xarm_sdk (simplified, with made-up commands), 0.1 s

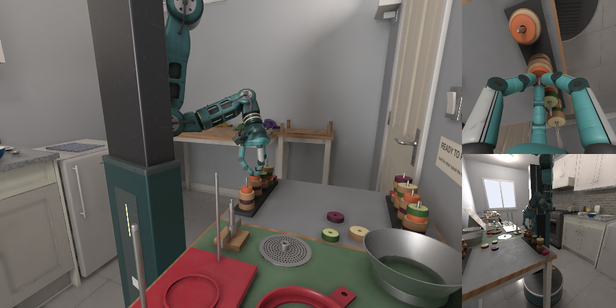R 191 -182 970, 0 -2 -100, 54 84 -1, 9, tips 0 -13 151, 11 6 151, -11 6 151. Base. Camera -469 -625 1231, 75 62 -25, 64 -77 -2
arm.set_servo_cartesian([190.8, -181.6, 969.6, -179.3, 0.6, 147.2])
arm.set_gripper_position(54)
arm.move_thumb(0.0, -13.4, 151.1)
arm.move_index(10.9, 6.3, 150.6)
arm.move_middle(-11.1, 6.4, 150.8)
base.move(0.0, 0.0, 0.0)

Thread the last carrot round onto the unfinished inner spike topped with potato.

arm.set_servo_cartesian([190.7, -181.5, 974.6, -179.8, 0.1, 147.2])
arm.set_gripper_position(318)
arm.move_thumb(0.0, -38.4, 153.1)
arm.move_index(35.9, 20.3, 153.6)
arm.move_middle(-35.1, 20.4, 153.8)
